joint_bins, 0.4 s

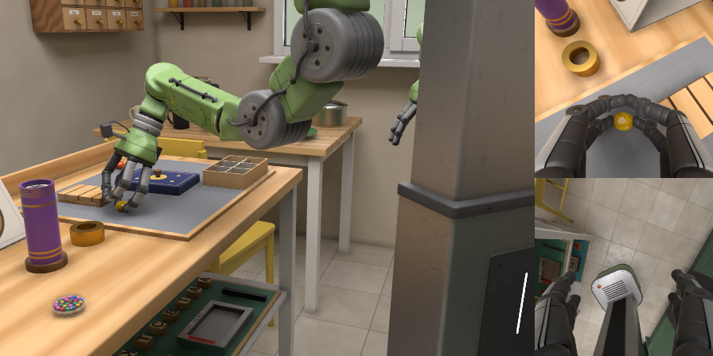R joints 16 -37 62 94 110 161 -153, 367 -272 105, 4 2 -100, -40 -91 -3, 126, tips 18 -74 147, 18 74 147, -18 74 147, -18 -74 147. L joints 22 -15 49 68 109 120 -52, 402 464 36, -14 48 -87, 96 29 0, 0, tips 18 8 141, 18 -3 139, -18 -20 146, -18 19 146. Torso joints 764. Base. Camera -620 578 377, 88 -38 -29, -40 -92 0

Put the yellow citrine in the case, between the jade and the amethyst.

128 128 128 128 128 128 128 255 128 128 128 128 128 128 128 128 128 128 128 128 128 135 129 120 119 141 135 26 128 144 135 128 105 140 128 106 141 128 150 141 128 128 128 128
